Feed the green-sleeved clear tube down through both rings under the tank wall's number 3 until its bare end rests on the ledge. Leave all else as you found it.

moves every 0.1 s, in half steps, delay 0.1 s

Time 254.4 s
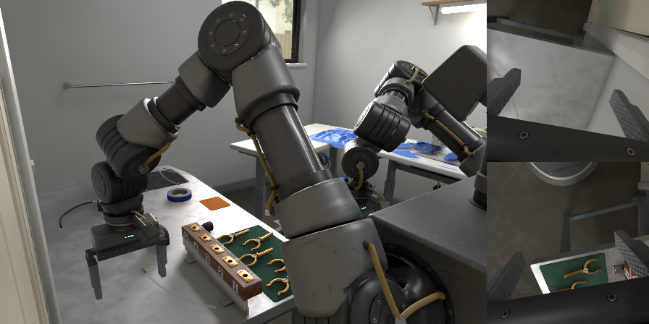C517 R556602419500600500415500447110e594515465 L442602392500600500415500447110e495494381

hold
B500500496
B500500485
B500500471
R504500502 L503498503 B500500457
L504498505 B500500446
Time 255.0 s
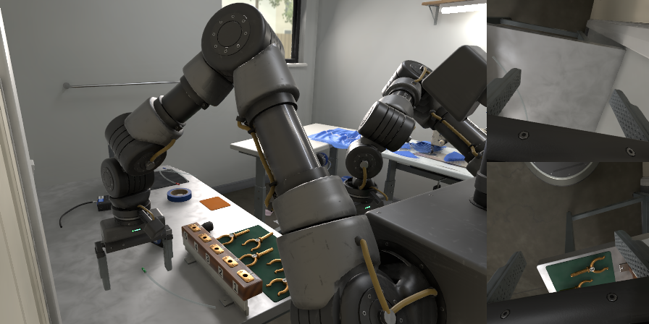C517 R563602422500600500410500456110e604515464 L447602407500600500410500456110e498494389

B500500437
B500500430
L501500502 B500500427
R503500500 B500500428
B500500431
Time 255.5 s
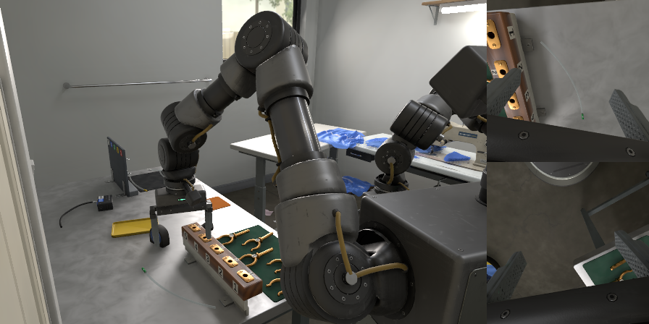C517 R582602427500600500402500479110e633515457 L466602439500600500402500479110e512494411

B500500436
B500500447
L497500497 B500500457
R497500500 B500500471
L497500497 B500500485
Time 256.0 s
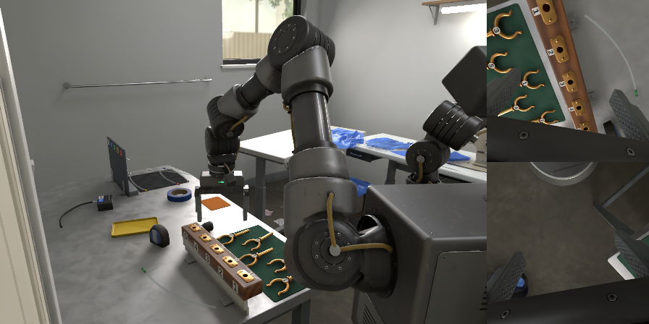C517 R598602427500600500400500498110e653515447 L486602461500600500400500498110e525494425

R494500499 L495500497
hold
hold
hold
hold
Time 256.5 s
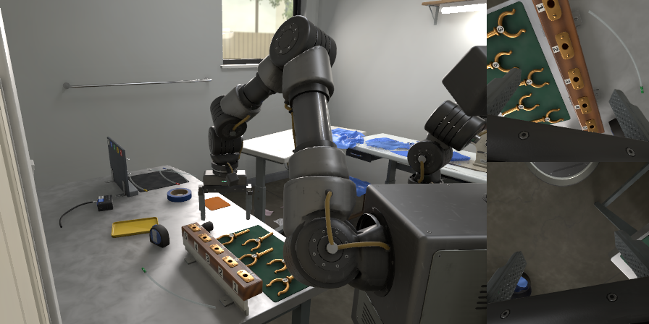C517 R597602427500600500400500498110e653515446 L485602461500600500400500498110e525494425

L486508499500512500495e499514514
L467520499500526500485e496528532
L450532500500542500500e490544547
L440538500500552500487e476548549
L436540499500556500500
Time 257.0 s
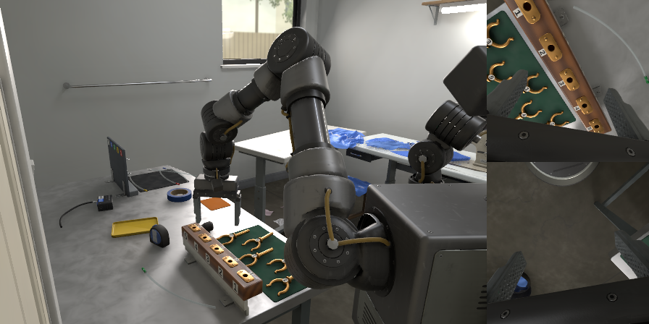C517 R597602427500600500400500498110e653515446 L476608461500600500403500524086e523501433

L438540497500558500491
L442540496500558500500
L443540498501558502491
L448540500501558502500
L449538498500558500490
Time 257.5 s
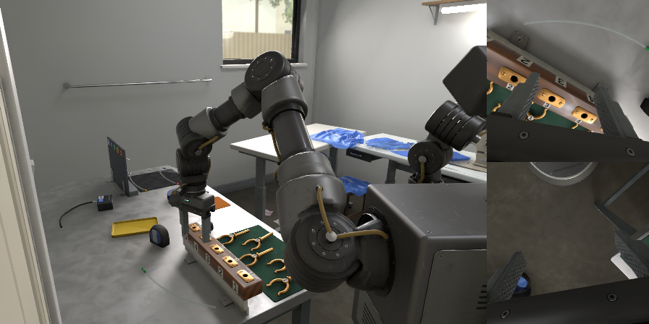C517 R597602427500600500400500498110e653515446 L461618461500600500428500569068e511512441

L452536499500556500500
L455536499500556500491
L457536499501558502500
L460536499501558502491
L465536498500558500500
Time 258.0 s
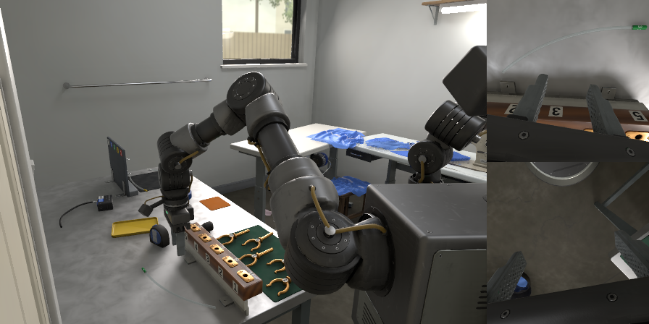C517 R597602427500600500400500498110e653515446 L449628461500600500475500597040e502523445

L466536500500558500496
L467534499500556500500
L470534499500556500500
L475534498500558500500
L476532499503558500500
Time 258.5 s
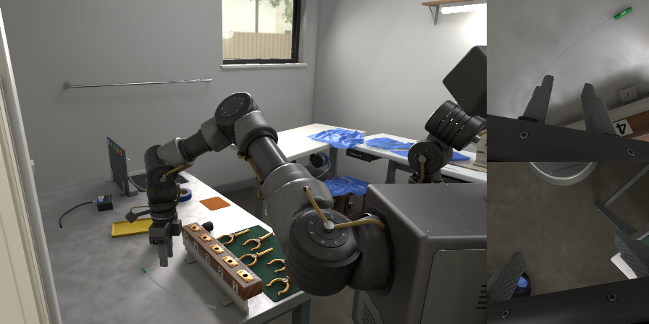C517 R597602427500600500400500498110e653515446 L442636460500600499521501598036e495534448

L479532500503558500500
L482532500500556500500e483534504
L484534500500550500500
L486536499500540500500
L489542499500526500500
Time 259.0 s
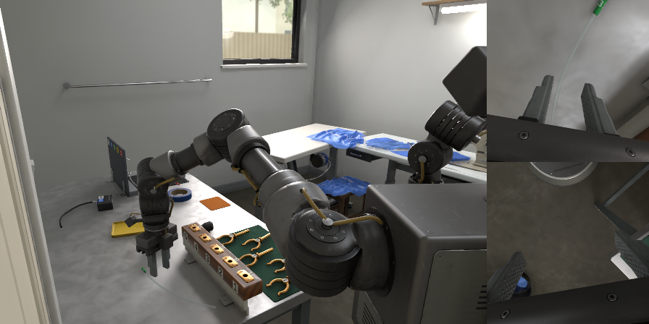C517 R597602427500600500400500498110e653515446 L437645460500600500562500578036e490544450

L493542501501514502500
L496528498
L499510498
L500500500500500500500
hold
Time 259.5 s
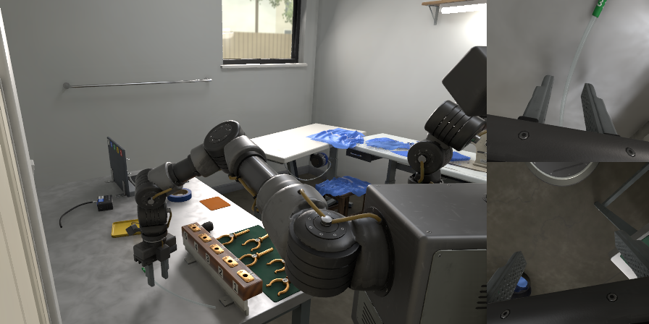C517 R597602427500600500400500498110e653515446 L436651460500600500567500574036e489549450

hold
L500502500500500500488
L500504500
L501506502500502500500
L501506502
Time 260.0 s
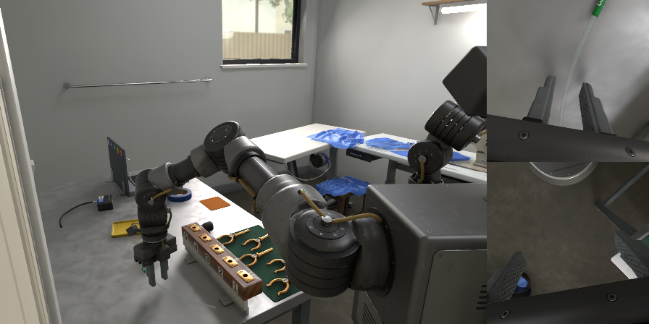C517 R597602427500600500400500498110e653515446 L436652460500600500567500574024e489550450

L501508502500502500500
L500508500500502500500
L502508499
L502508499
L503510500
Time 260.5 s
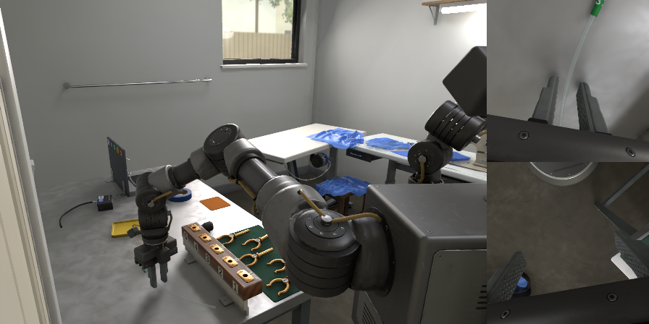C517 R597602427500600500400500498110e653515446 L437654461500600500568500573024e489551451

L501510502
L500510500
L500508500
L500510500
L500500500
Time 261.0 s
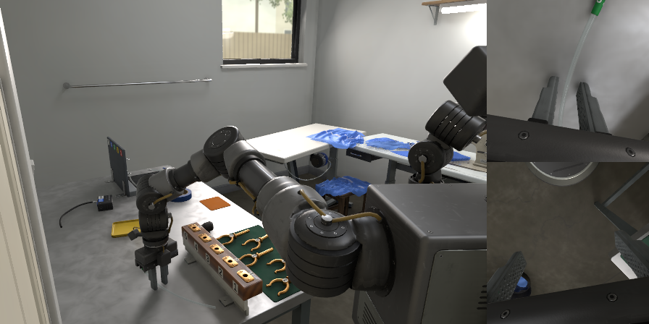C517 R597602427500600500400500498110e653515446 L437655461500600500568500573024e488553451

hold
hold
hold
hold
hold
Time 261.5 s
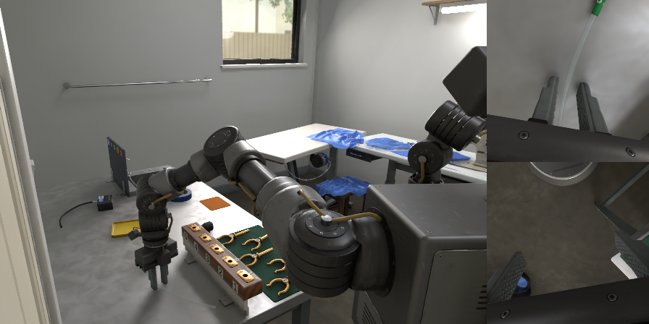C517 R597602427500600500400500498110e653515446 L437655461500600500568500573024e489553451

L500500500500500500476
hold
hold
hold
hold
hold
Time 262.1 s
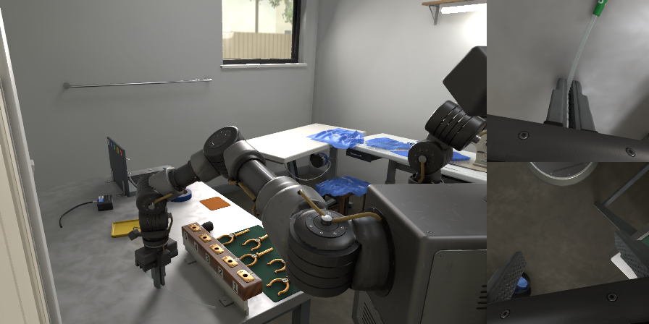C517 R597602427500600500400500498110e653515446 L437655461500600500568500573004e489553451

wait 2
Le505508503
Le513530510
Le519548513
Le523562515
Le517560511
Le512564508
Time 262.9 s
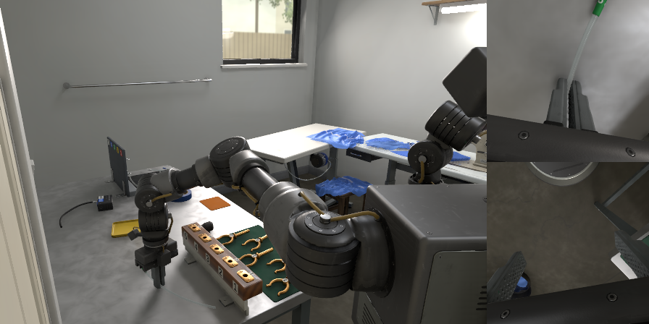C517 R597602427500600500400500498110e654515446 L437655461500600500568500573004e493564454

R497498503500502503500 L500496500e510550502
R487494516498512507500 L500482500501500502500e508514504
R473488530496524514500 L501462502502502506500e515478508
R460484546494536524500e534524513 L501446502506502510500e532466510
R449478558492542530500 L501430502508502516500
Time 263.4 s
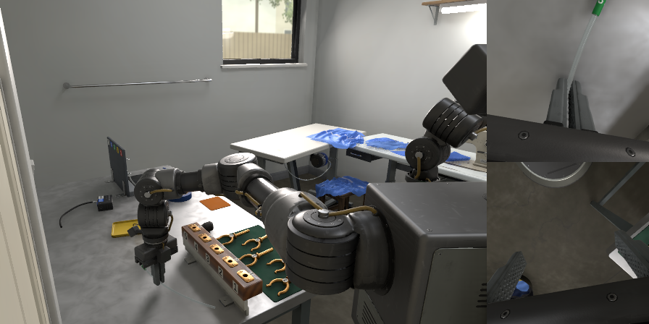C517 R592600432491600498401491513110e657517449 L437649461496600502569501572004e497566455

R446476563490546532500 L501416502509500524500
R445472565487546532500 L501404504510502528500
R445474562484546531500 L501404504513502531500
R446474563482546531500 L501400504514502533500
R446474563479544531500 L502398506516502531500
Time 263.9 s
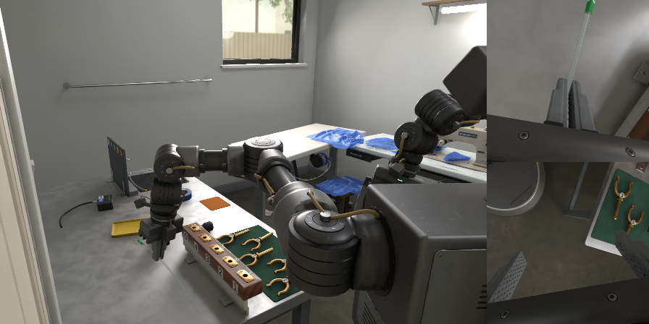C517 R579594447466594495417472549110e666527452 L437628462475596512569509572004e515556458

R446474563478542529500 L504398505514502533500
R443472563475542529500 L504396505514502533500
R445472562473540530500 L505398506514502533500
R448472562470538530500 L505396506514502533500
R448472562468536530500 L507396505515502534500
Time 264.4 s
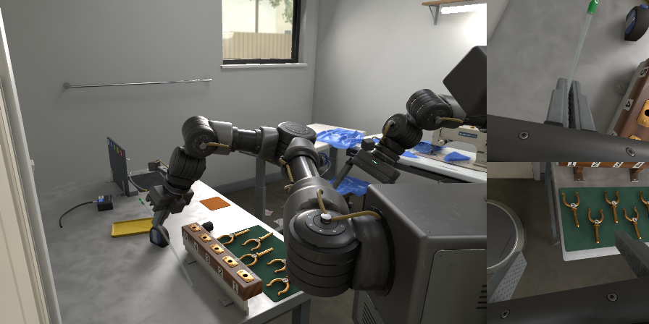C517 R566587463441581493449470581110e668538457 L438602463450583525566518572004e533548457

R446470563465536529500 L507394505517502536500
R445470562465534529500 L505394506517502536500
R445470562463532528500 L505394509517502536500
R445470562461530528500 L504394507518502537500
R448470562459528529500 L504396507519502541500e540530495
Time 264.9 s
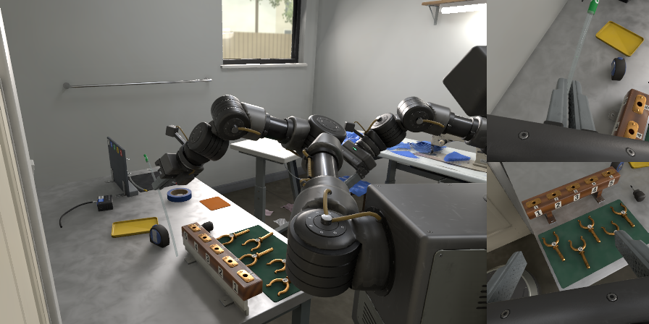C517 R552580479421561491481491598110e663551460 L439575465428559537561527575004e548546454

R448470562459526529500 L502404509519502541500e525562505
R449470564456524529500 L499414511519504541500e509584511
R446470563455520527500 L495430512518504540500e492594512
R446468561455516527500 L492444509517502536500e482600513
R448468559455516527500 L491456508517502533500e475604508
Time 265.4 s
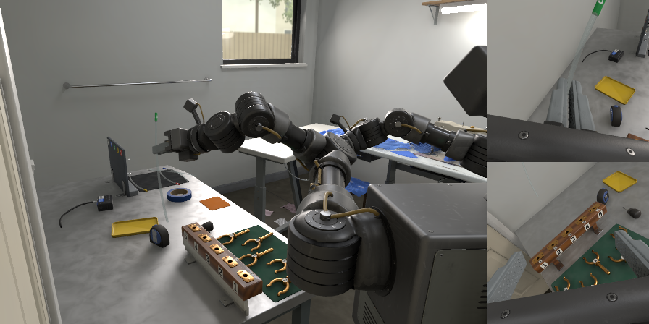C517 R540572496408536489499527596110e650560461 L440553467415525545552535578004e549565456

R457472554460514523500 L491468508513502528500e467602504
R465478545467510520500 L491480508511502525500e462600498
R473480536474506516500 L491488508508502519500e459588495
R479488525481504511500 L490492506506502513500e465566495
R489492512490504506500
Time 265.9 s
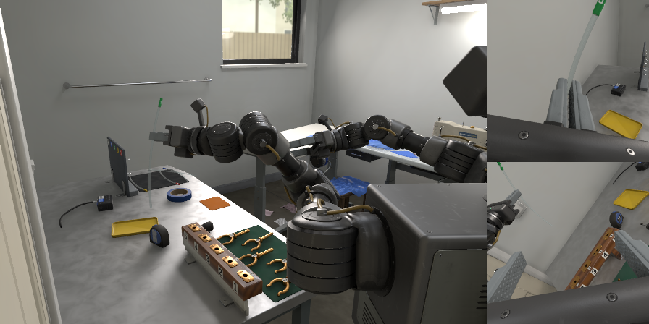C517 R530566508402515489500556583110e634561459 L437546470412501548545537581004e541586456

hold
R503498500 L504498499501500502500
hold
hold
hold
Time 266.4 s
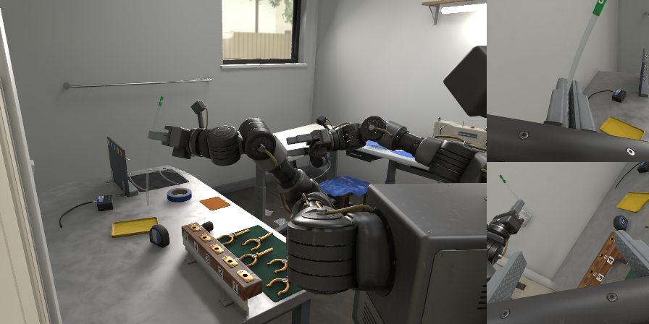C517 R529566509401514490500558582110e633562459 L437546470413500548545537581004e540588455

hold
hold
hold
hold
hold
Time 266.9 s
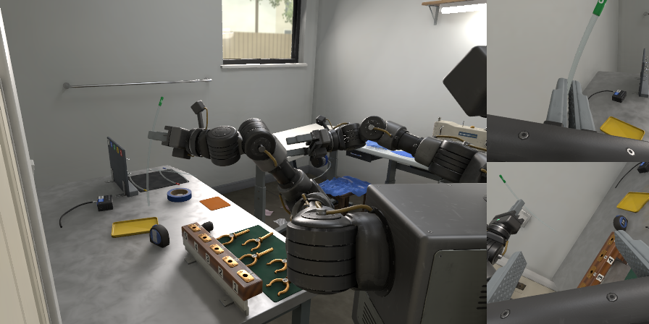C517 R529566509401514490500557582110e633562459 L437546470412500548545537581004e540588455

hold
hold
hold
R502498499 L500498500
R500490500e503490500 L500490500e498490501
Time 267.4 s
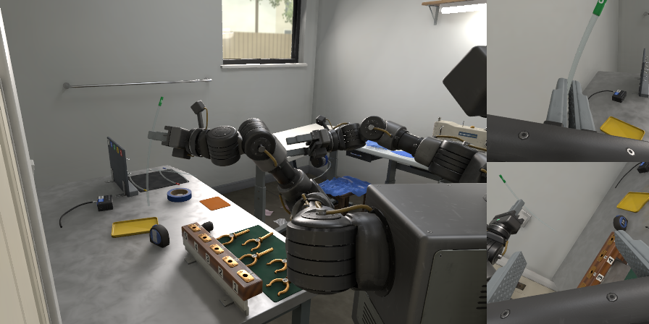C517 R529566508401514490500557582110e634562459 L437546470412500548545537581004e540588455

R500476500e500476500 L500476500e498476501
R502460499e499462498 L500460500e498458501
R500446497e497452500 L500448497e500444503
R500450497e499452498 L500450497e500448503
R500456500e500456500 L500456500e500454500
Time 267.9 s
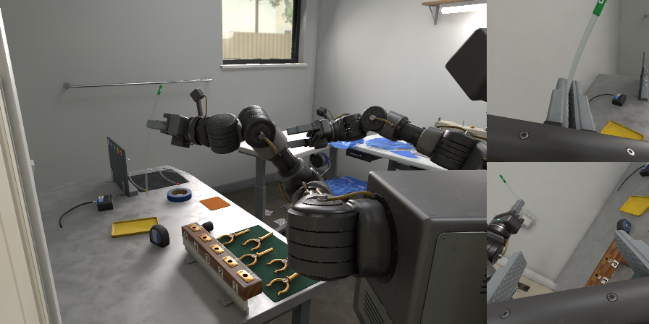C517 R529555508401514490500557582110e633553459 L437535470412500548545537581004e540578456

R500462500e500460500 L500460500e500460500
R500460500e500458500 L501460502e500460500
R500458500e500458500 L502458499e500460500
R502460499e500460500 L502460499e500460500
R502462499e500460500 L500460500e500462500
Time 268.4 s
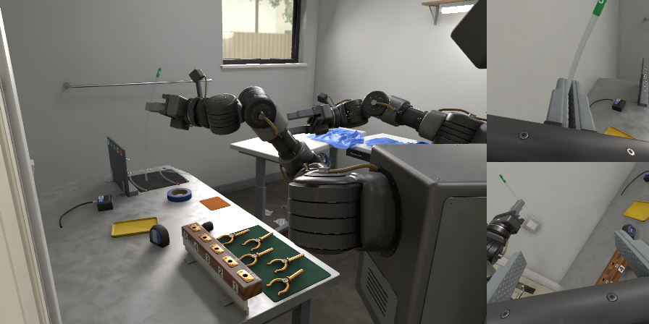C517 R529544508401514490500557582110e633542459 L437525470412500548545537581004e540568456

R500458500e500456500 L500456500e500456500
R500456500e500454500 L500456500e500456500
R500462500e503460500 L499464498e499464498
R499474498e503472500 L500476500e499480496
R500490500
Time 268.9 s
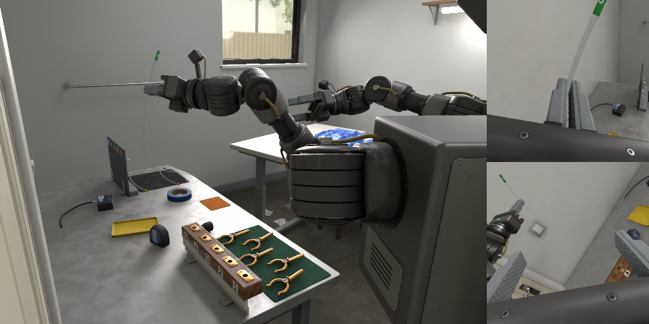C517 R529536508402514490500557582110e634532459 L437516470412500548545537581004e540558456

hold
L500500500
hold
hold
hold
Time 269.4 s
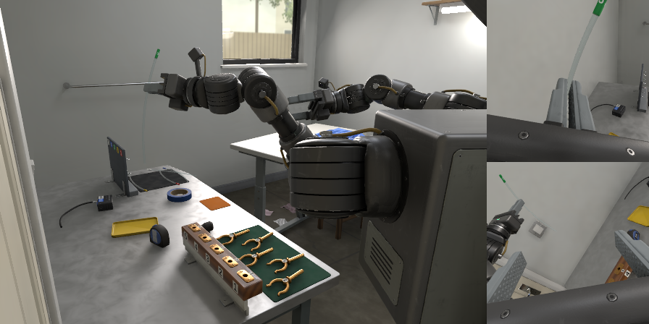C517 R529536509401514490500558582110e634532459 L437516470412500548545537581004e540558455

B502500495
B508500485
B514500472
R506502508 L508500509 B520499460
R509502508 B525499449
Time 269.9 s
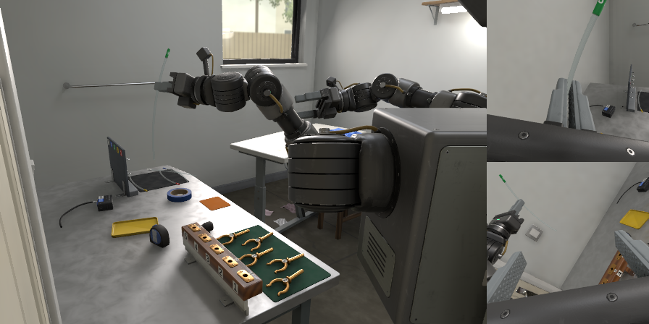C517 R541536518401514498507557582110e642532461 L446516487417500555551537578004e548558465

L508498506 B530498441
L504498502 B533498433
R504498499 B536498428
B537497427
L503498500 B538497424
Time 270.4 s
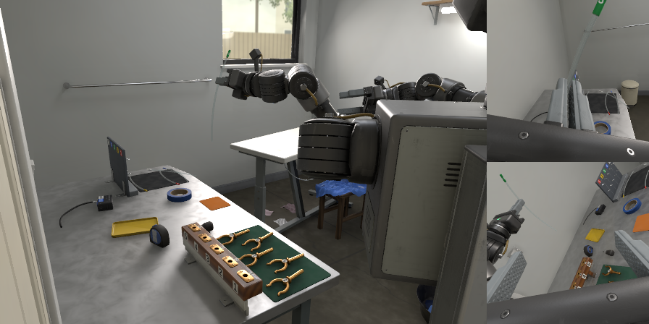C517 R589536543404514523527557577110e672532462 L489516537433500575569537562004e582559490

R504500499 B536497427
B534498432
L498498494 B532498436
B528498444
R496498498 B523499453
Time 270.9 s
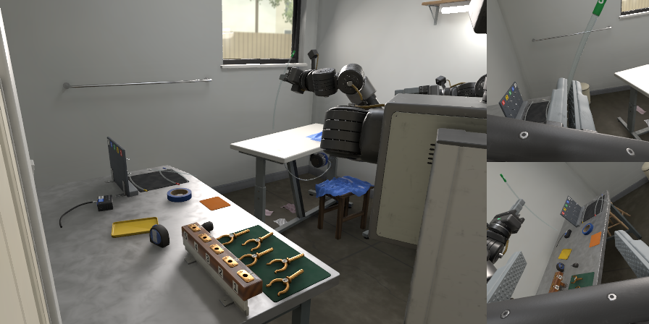C517 R641536555413514547546558568110e700532456 L543516575454500589582537543004e620559505

L496498495 B518499466
R493498498 B512499477
L489498496 B506499489
R490496498 B503499499
R492498499 B507500506
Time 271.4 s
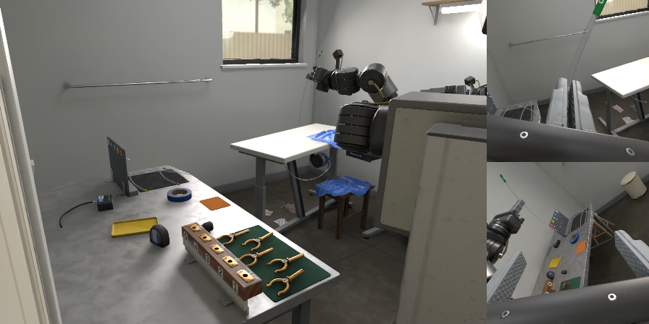C517 R656536557416514553550558564110e708532454 L560516583461500592585537536004e631558509

L497500500 B513500511
B520500516
B526500522
L501502504 B532500528
R496500501 B537501533
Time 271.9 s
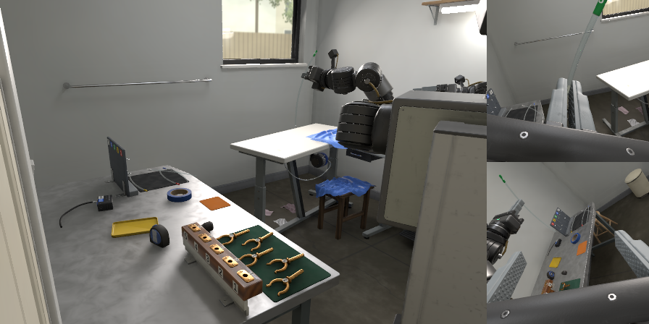C517 R653536569413514548546558567110e711532469 L555516590455500589583537542004e631558520

B542501537
B547502540
B552502543
B556502545
R501502504 B559503547
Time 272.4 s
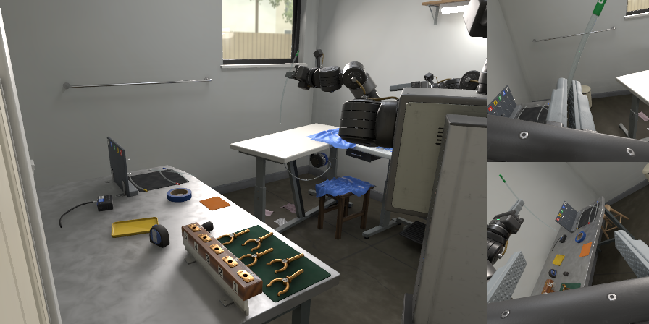C517 R640536597407514534536557574110e713532507 L540516602443500582576537553004e626558545

L497502500 B562503551
L494502499 B565503552
B566503553
R498500501 B568504555
B569504555
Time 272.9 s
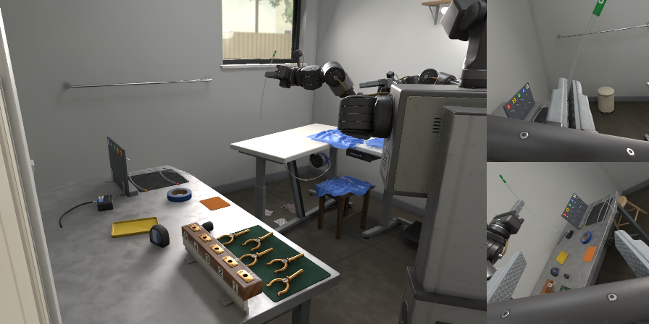C517 R617536630402514515520557579110e706532556 L518516615427500569564537568004e614558576

B569504554
B569504553
B568504552
B565504550
B563503549
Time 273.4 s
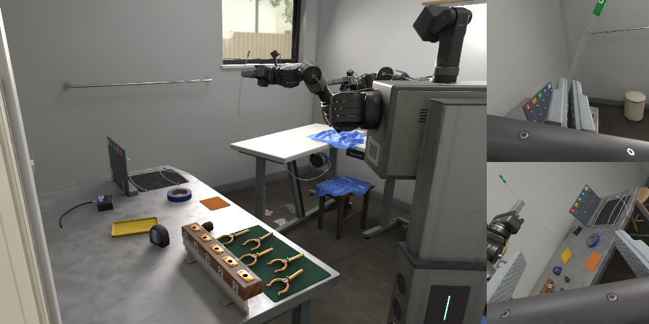C517 R587536660401514494503558582110e689532606 L493516625415500552548537579004e595558606

B560503545
B558503545
B554503543
B549502537
R500498497 B545502533
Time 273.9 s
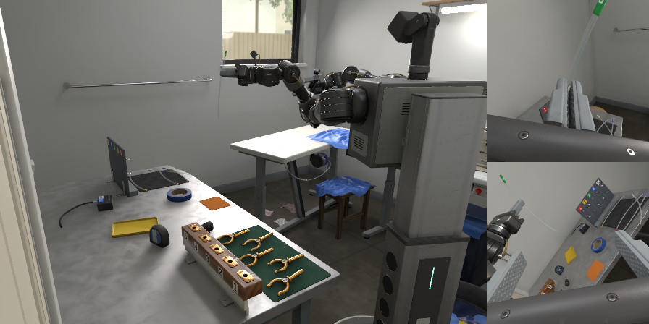C517 R558536679404514478490558581110e669532643 L472516629407500537534537586004e576558628

B540502531
L505496496 B535502527
R502498496 B530501522
B524501516
R506498501 L504498499 B517501513
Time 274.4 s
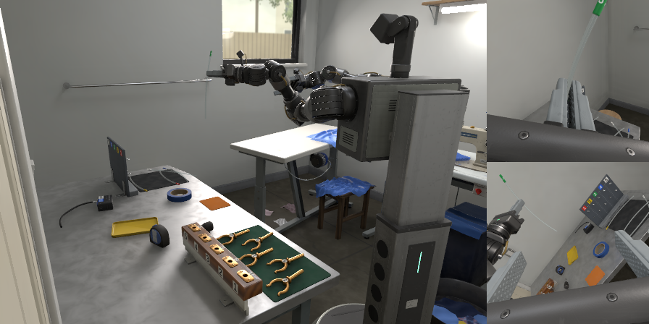C517 R540536688406514468482558580110e654532663 L459516630404500528526537589004e563558639

B511501509
R503496495
B503501503
B507501505
B513501506
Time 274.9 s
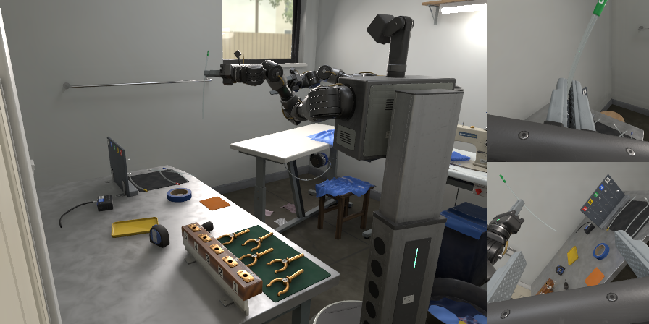C517 R537535690407514466480557580110e650532668 L457515629403499525523537590004e560558641

B519501505
B525501505
B531501505
B536501506
B540501507
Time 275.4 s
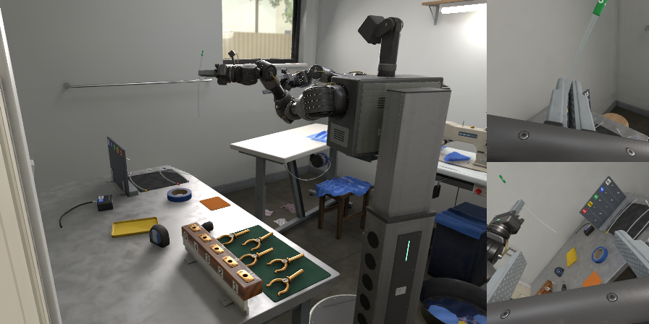C517 R527536700408514463477557579110e641532682 L450516637402500522520537591004e552558652

B545501509
B550500510
B554500511
B557500514
B561500517
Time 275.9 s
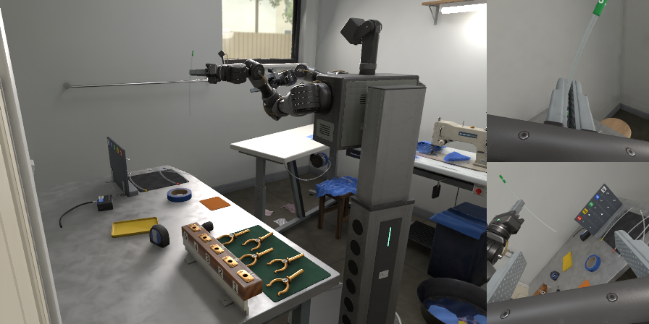C517 R511536720410514458473557577110e626532709 L437516653401500516515537592004e538558674

B563500517
B565501519
B567501520
R499500498 L499500498 B568501520
B569501521
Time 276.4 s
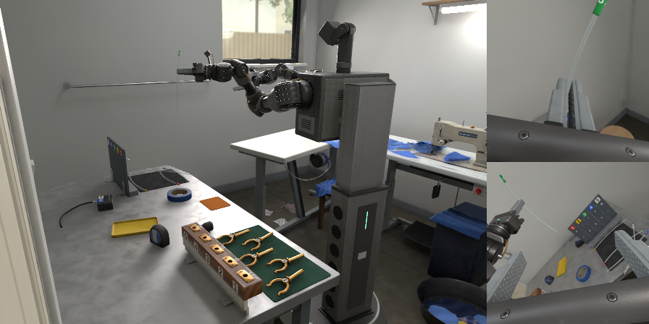C517 R487536745414514451467557575110e603532742 L418516672400500509508537592004e518558701

B569501521
L499500498 B569501521
B567501521
B567501521
B564501520
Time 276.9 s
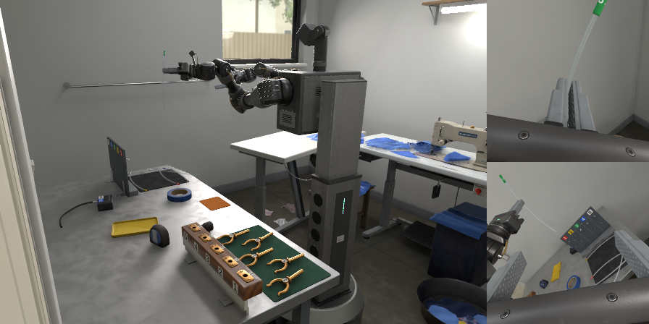C517 R458536771419514444460558572110e576532775 L396516692400500500500537593004e495558727

B562501520
B558501519
L502498499 B556501518
B552501517
B547500515
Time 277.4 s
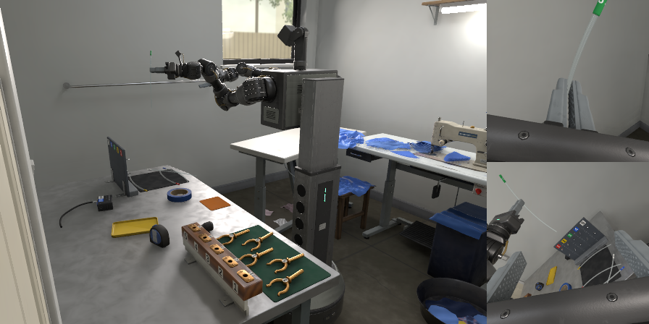C517 R434536787423514438455558569110e551532801 L377516705400500493493537593004e473558747

B543500513
B539500513
B533500512
B528500509
B522500507
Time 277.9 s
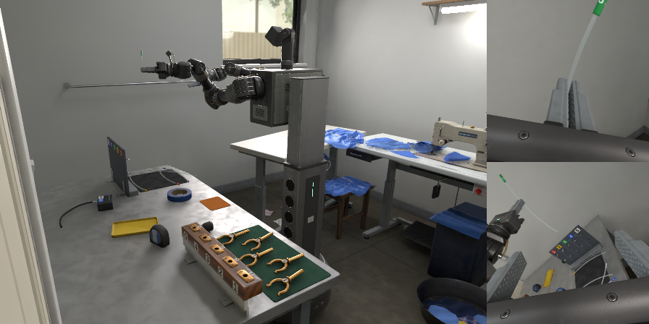C517 R419536797425514435453558567110e534532816 L366516713401500489490537592004e459558759

B516500506
B510500504
B505500503
B506500509
B514500522
